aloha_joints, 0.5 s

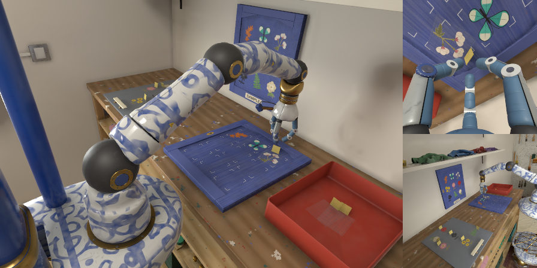R joints -3 54 1 56 0 70 -14, 669 44 81, 0 2 -100, 95 31 0, 24, tips 0 -20 146, 17 10 146, -17 10 147. Torso joints 494. Base. Camera -36 -451 593, 49 69 -53, 82 -56 3
[-0.055, 0.943, 0.021, 0.978, -0.002, 1.219, -0.245, 0.17, 0.000, -0.020, 0.146, 0.017, 0.010, 0.146, -0.017, 0.010, 0.147, 0.494, 0.000, 0.000, 0.000]

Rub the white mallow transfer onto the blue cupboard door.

[-0.055, 0.976, 0.019, 0.957, -0.002, 1.204, -0.245, 0.17, 0.000, -0.020, 0.146, 0.018, 0.010, 0.146, -0.017, 0.009, 0.146, 0.494, 0.000, 0.000, 0.000]
